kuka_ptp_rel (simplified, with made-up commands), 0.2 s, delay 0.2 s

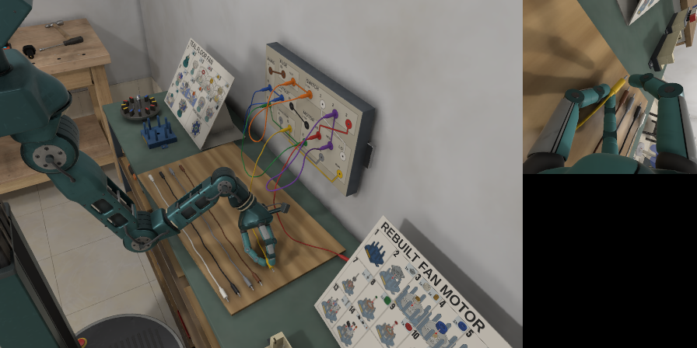R joints 10 16 107 -19 -86 125, 488 -222 881, -7 -75 -65, -89 -25 38, 22, tips 0 -9 153, 35 20 152, -7 4 152. Torso joints 624. Base. Camera 121 -834 1766, 38 67 -63, 88 -48 2

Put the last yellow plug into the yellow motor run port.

GRIP(16.6)
SET_index({index_x -2.6, index_y -1.5, index_z 1.2})
